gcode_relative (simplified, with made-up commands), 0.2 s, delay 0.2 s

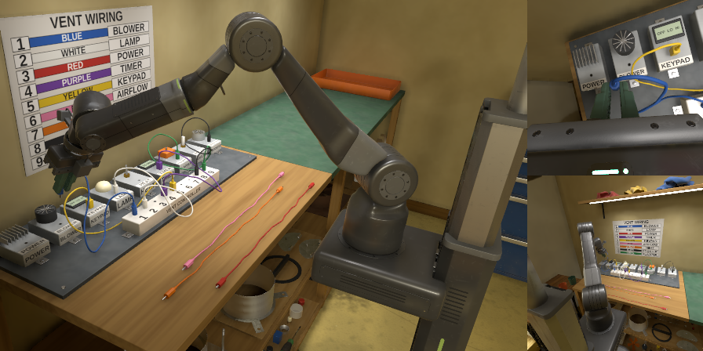R 735 322 182, 48 5 -88, -18 -97 -15, 12. Base. Camera -54 988 695, 35 -83 -43, -90 -42 7

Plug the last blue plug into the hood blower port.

G91 G1 X14.7 Y-8.0 Z-24.9 A-3.1 B-1.9 C2.9 S0.4
